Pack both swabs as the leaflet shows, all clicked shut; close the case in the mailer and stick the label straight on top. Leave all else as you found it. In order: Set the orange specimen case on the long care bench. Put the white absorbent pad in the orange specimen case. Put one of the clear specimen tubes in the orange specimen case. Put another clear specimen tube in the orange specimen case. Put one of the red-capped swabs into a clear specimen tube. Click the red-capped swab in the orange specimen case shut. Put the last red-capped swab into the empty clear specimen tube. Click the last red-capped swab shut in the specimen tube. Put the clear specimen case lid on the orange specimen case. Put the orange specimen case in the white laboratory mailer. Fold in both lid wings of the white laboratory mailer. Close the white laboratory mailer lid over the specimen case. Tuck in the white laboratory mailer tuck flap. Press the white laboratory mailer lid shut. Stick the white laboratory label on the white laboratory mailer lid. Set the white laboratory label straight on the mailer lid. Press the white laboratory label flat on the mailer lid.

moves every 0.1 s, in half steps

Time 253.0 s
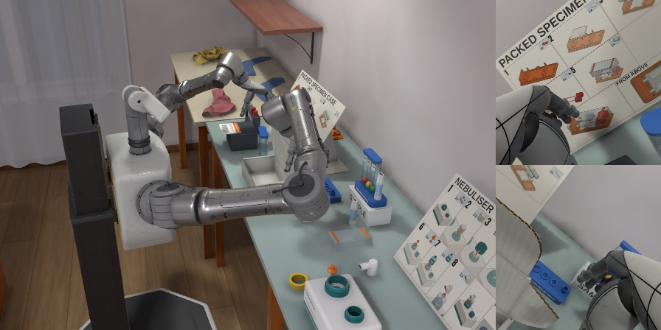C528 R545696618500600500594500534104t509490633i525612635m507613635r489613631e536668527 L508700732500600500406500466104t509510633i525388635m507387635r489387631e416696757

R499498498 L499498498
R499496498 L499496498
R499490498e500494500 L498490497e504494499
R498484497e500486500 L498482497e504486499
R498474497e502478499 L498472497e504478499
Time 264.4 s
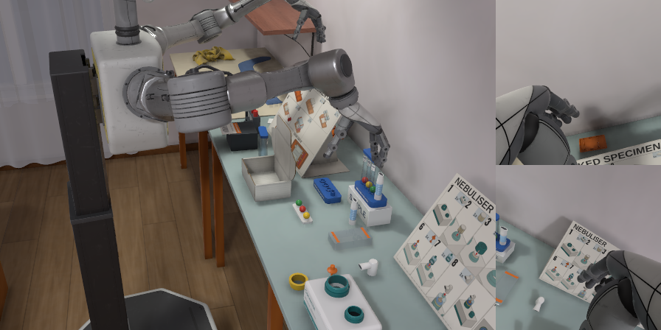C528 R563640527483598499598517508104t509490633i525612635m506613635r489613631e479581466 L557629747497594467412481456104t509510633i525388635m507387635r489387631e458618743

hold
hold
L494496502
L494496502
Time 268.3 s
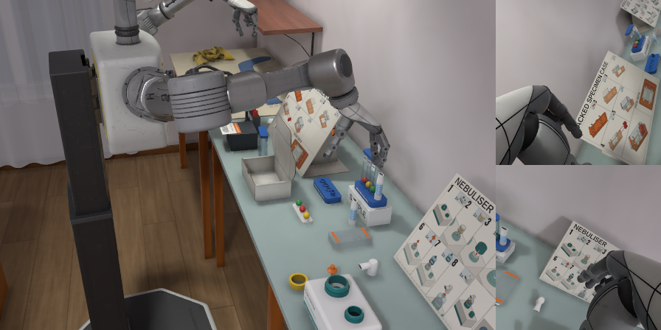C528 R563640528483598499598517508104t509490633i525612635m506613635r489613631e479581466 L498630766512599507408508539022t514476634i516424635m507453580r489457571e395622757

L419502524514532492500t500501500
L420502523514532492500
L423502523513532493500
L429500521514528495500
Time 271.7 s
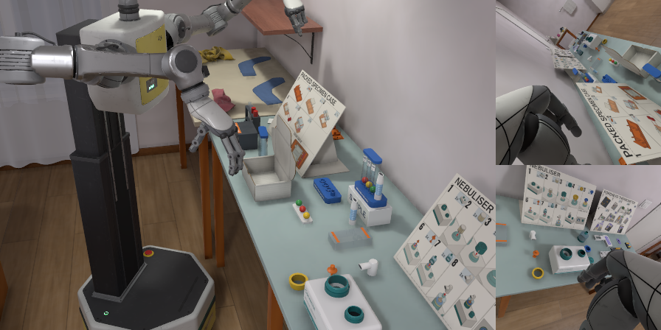C528 R481640525485599509585517450104t509490633i525612635m506613635r489613631e378581521 L550631777530596499480507598024t514477634i516421636m507453580r489456571e460629813

hold
hold
hold
hold
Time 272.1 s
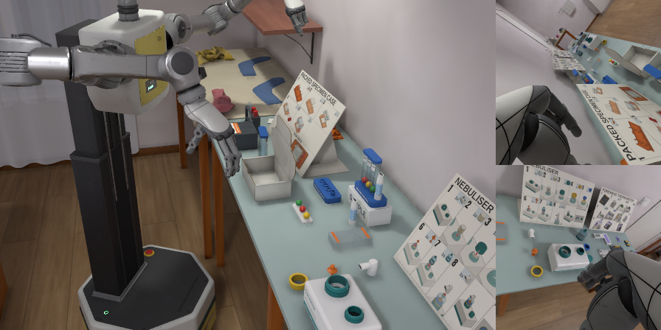C528 R480640524485598509585517450104t509490633i525612635m506613635r489613631e376581522 L549630776530595499481507598024t514477634i516421636m507453580r489456571e461630814

hold
hold
hold
hold
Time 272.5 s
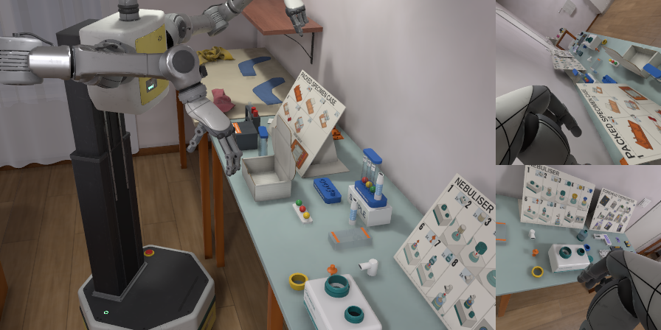C528 R480640525485598509585517450104t509490633i525612635m506613635r489613631e377581522 L550631776530595499481507598024t514477634i516421636m507453580r489456571e461630814

L499498498
L510506503
L526514508
L552528514
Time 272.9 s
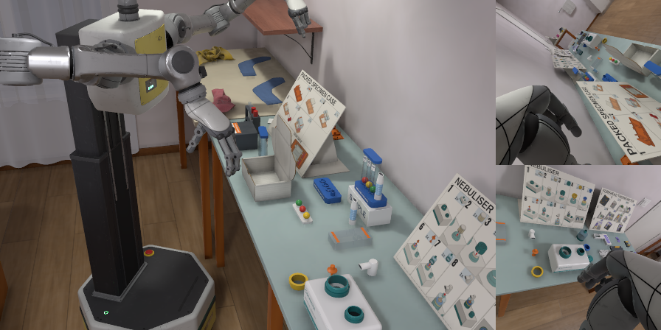C528 R480640524485598509585517450104t509490633i525612635m506613635r489613631e377581522 L552632777530595499481507598024t514477634i516421636m507453580r489456571e463629813

L573540519
L585548522
L589552525
L584556521
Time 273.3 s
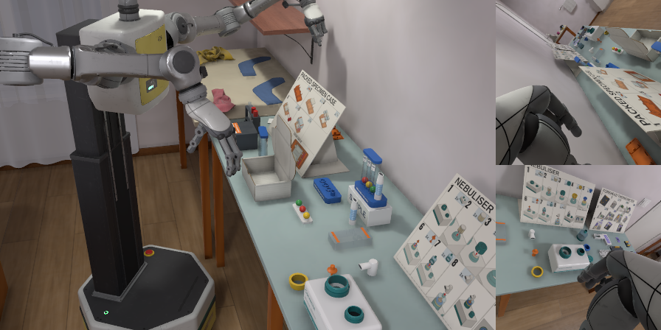C528 R480640524485598509585517450104t509490633i525612635m506613635r489613631e377581522 L572643782529596498481508598024t514477634i516421636m507453580r489456571e474629808

L569562514
L548570505502498496500
L529580496
L515586489
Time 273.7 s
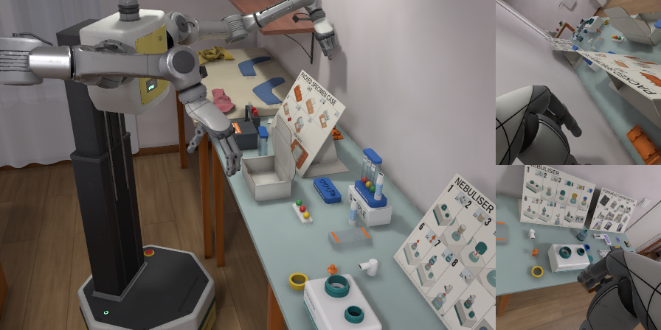C528 R480640524485598509585517450104t509490633i525612635m506613635r489613631e376581522 L581659783530596499480507598024t514477634i516421636m507453580r489456571e482635801

L509590486
L508590484
L507590485
L505584486
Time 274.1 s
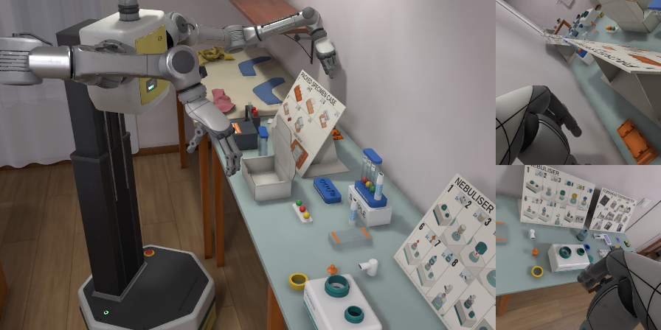C528 R480640524485598509585517450104t509490633i525612635m506613635r489613631e376581522 L584676781530595499480507598024t514477634i516421636m507453580r489456571e482645798

L505576486
L502570486
L501564484
L499562486
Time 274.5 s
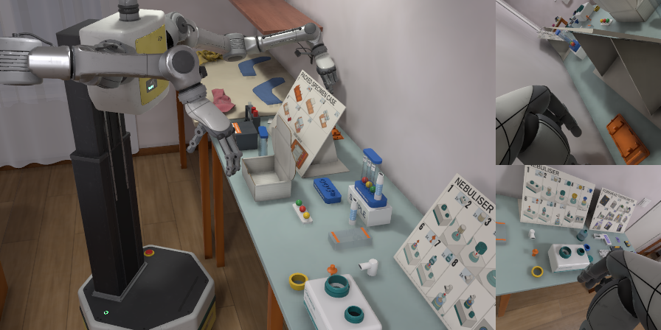C528 R480640524485598509585517450104t509490633i525612635m506613635r489613631e376581522 L585693777530595499480507598024t514477634i516421636m507453580r489456571e482652795

L501560487
L501558487
L501552487
L500540490
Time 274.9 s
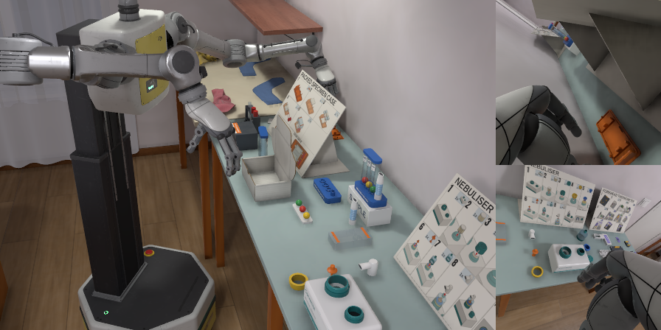C528 R480640524485598509585517450104t509490633i525612635m506613635r489613631e376581522 L585705775530595499480507598024t514477634i516421636m507453580r489456571e483658791

L498526494
L499512498
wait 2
L497496500
L497498500
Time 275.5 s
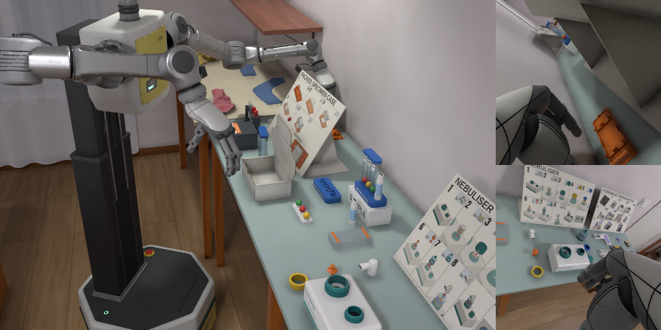C528 R480640524485598509585517450104t509490633i525612635m506613635r489613631e376581522 L586708774530595499480507598024t514477634i516421636m507453580r489456571e483660790

L499504498
L499514496
L500526493
L501538492
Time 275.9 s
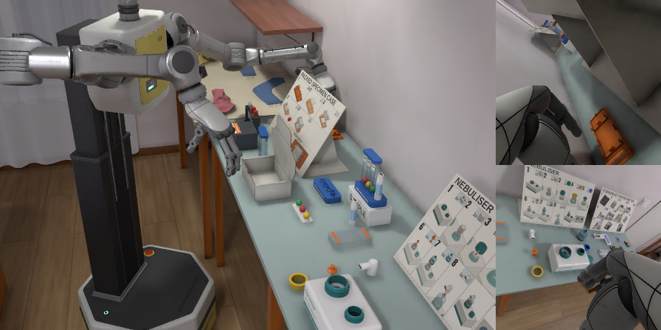C528 R480640524485598509585517450104t509490633i525612635m506613635r489613631e376581522 L586712773530595499480507598024t514477634i516421636m507453580r489456571e483661789

L505548489
L503550488
L502548489
L500544493
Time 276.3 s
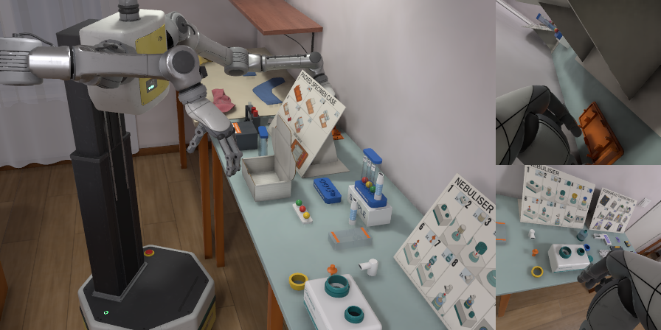C528 R480640524485598509585517450104t509490633i525612635m506613635r489613631e376581522 L587723771530595499480507598024t514477634i516421636m507453580r489456571e485664784

L499536496
L499528498
L499522498
L499518498
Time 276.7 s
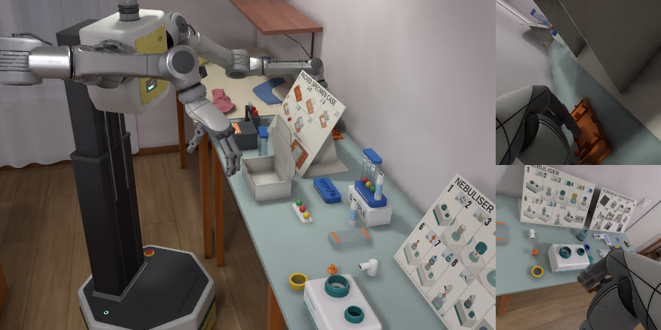C528 R480640524485598509585517450104t509490633i525612635m506613635r489613631e376581522 L587729771530595499480507598024t514477634i516421636m507453580r489456571e487666781

L497512500
L498506501
L498502501
hold
L497498500
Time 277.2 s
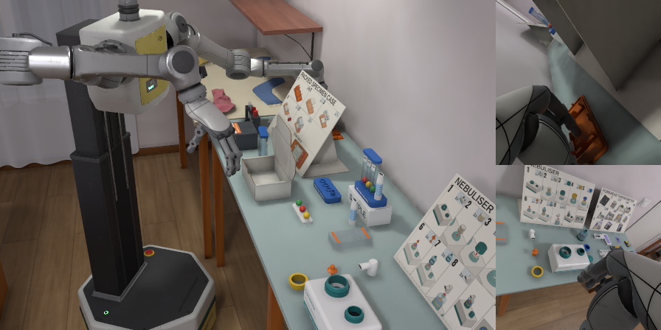C528 R480640524485598509585517450104t509490633i525612635m506613635r489613631e376581522 L588731771530595499480507598024t514477634i516421636m507453580r489456571e487667780

hold
Lt500498500i500503500
Lt501495500i500506499
hold
Lt501496500i500505500
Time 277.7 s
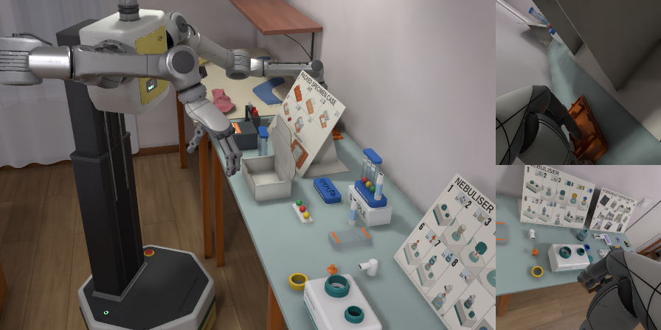C528 R480640524485598509585517450104t509490633i525612635m506613635r489613631e376581522 L587731771530595499480507598017t515473634i516426635m507453580r489456571e487667780

Lt501497500i500503500
Lt501497500i500504500
Lt501497500i500505500
Lt501497500
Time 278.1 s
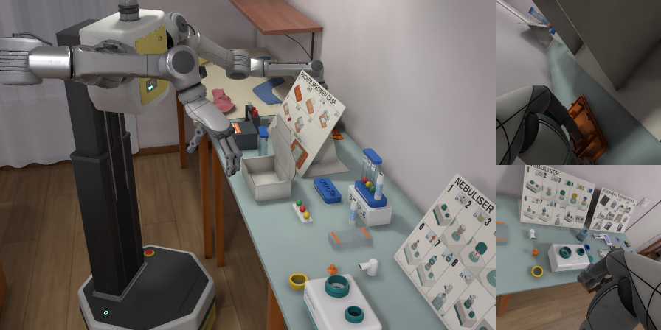C528 R480640524485598509585517450104t509490633i525612635m506613635r489613631e376581522 L587731771530595499480507598012t515470634i517431635m507453580r489456571e487667780

Lt500497500i500504500
Lt500497500i500505500
Lt500497499i500504499
Lt501491498i502510497m500500497r500500497
Lt501484495i503516494
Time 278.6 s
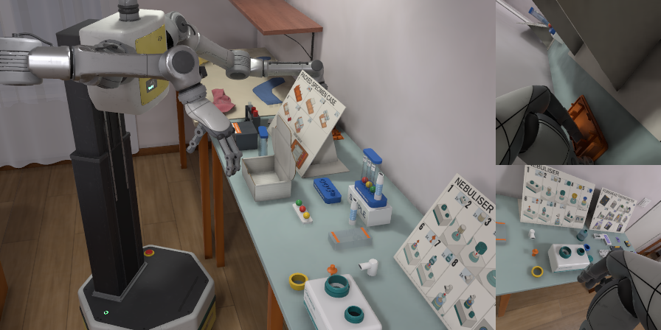C528 R480640524485598509585517450104t509490633i525612635m506613635r489613631e376581522 L587731771530595499480507598010t515469634i517434635m507453579r489456571e487667780

Lt501483495m500500496r500500497
Lt501482495i502516495m500500497r500500497
Lt501483495m500500497r500500497
Lt501483495m500500497r500500497
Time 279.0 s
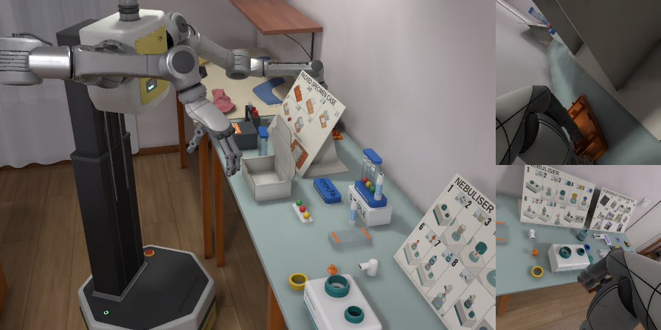C528 R480640524485598509585517450104t509490633i525612635m506613635r489613631e376581522 L587731771530595499480507598008t516468634i517434635m507453575r489456566e487667780

Lt501483495m500500497r500499497
Lt502483495m500500497r500499497
Lt502483495m500500497r500499497
L498494501t502483495m500500497r500499497
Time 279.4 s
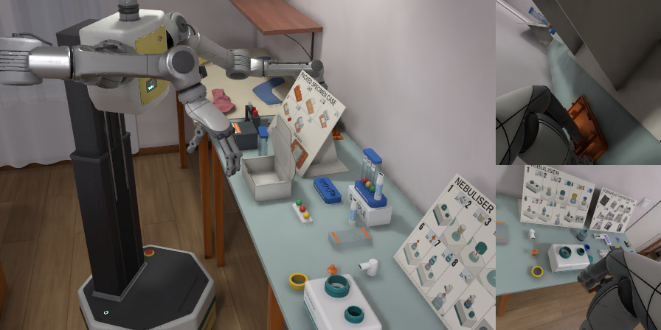C528 R480640524485598509585517450104t509490633i525612635m506613635r489613631e376581522 L587731771530595499480507598008t516468634i517434635m507453571r489455563e487667780

L498488501t502483495m500500497
L497478500t502483495i503516494m500499498r500499499
L496470501t502483495m500499498
L495458504t501483495m500499499
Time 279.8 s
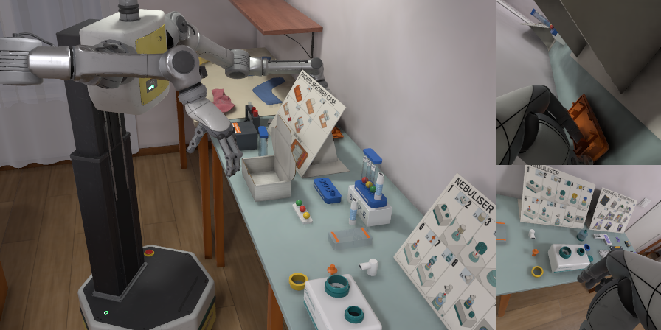C528 R480640524485598509585517450104t509490633i525612635m506613635r489613631e376581522 L587727771530595500480507598009t516468634i518434635m507452568r489454561e486666782

L496448505t501483495
L495434511t502483495e497472527
L494424516t502483495
L493418517t502483495
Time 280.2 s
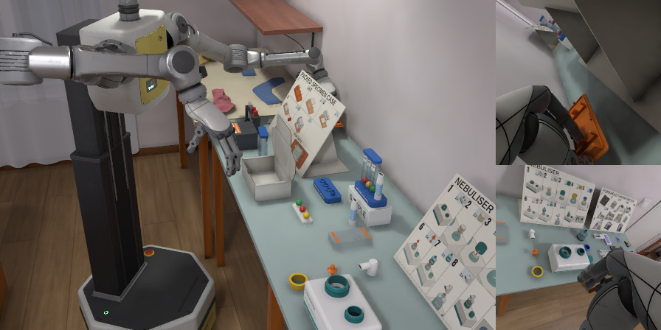C528 R480640524485598509585517450104t509490633i525612635m506613635r489613631e376581522 L587714773530595500480507598009t516468634i518434635m507452568r489454561e484661788

L493416517t502483495
L494416516t502483495
L494416516t502483495
L494416516t502483495
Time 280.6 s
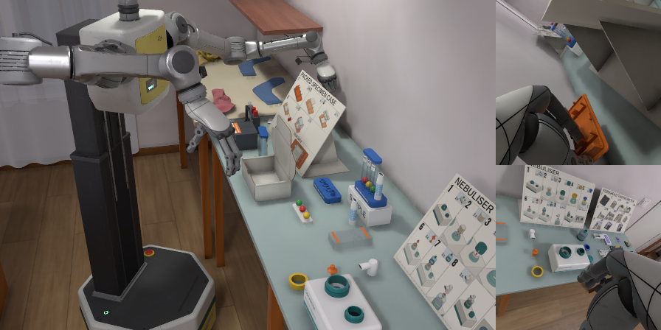C528 R480640524485598509585517450104t509490633i525612635m506613635r489613631e376581522 L586697776531595500480507598009t516468634i518434635m507452568r489454561e483655793

L493416517t502483495
L493412517t502483495
L490408517
L489404515
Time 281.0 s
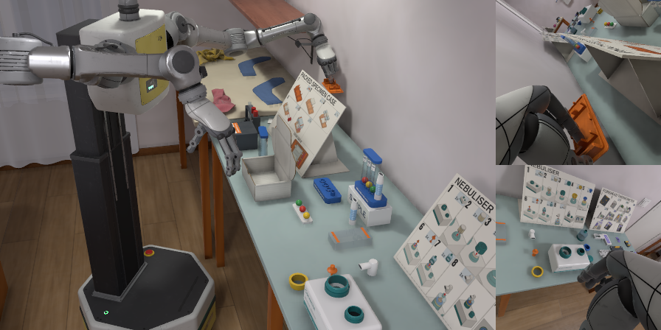C528 R480640524485598509585517450104t509490633i525612635m506613635r489613631e376581522 L585682780531595500480507598009t516468634i518434635m507452568r489454561e483646797

L486400515
L486396515
L485400513
L482412503500504500500
